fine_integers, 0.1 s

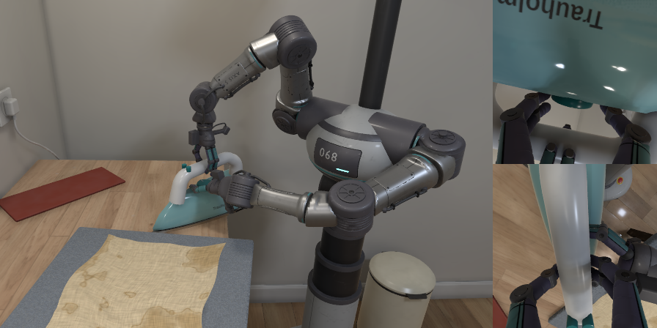R 263 -264 967, 0 0 -100, 10 99 0, 22, tips 0 -17 95, 8 16 97, -8 17 96. L 266 -264 927, -24 -92 -30, 97 -20 -14, 50, tips 0 32 96, 8 -30 97, -8 -30 97. Camera 870 363 1386, -70 -57 -42, -65 76 5
26299,-26437,96672,1572,31361,-26,2203,0,-1694,9535,760,1617,9662,-760,1661,9640,26630,-26397,92673,15675,14177,-12896,4977,0,3152,9625,760,-2955,9700,-760,-2955,9700

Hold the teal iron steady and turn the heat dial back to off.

26301,-26392,96822,1582,31360,-48,761,0,1399,7426,760,-1031,8375,-760,-997,8353,26548,-26307,92381,15687,14333,-12974,2909,0,2050,9629,760,-1848,9701,-760,-1847,9701
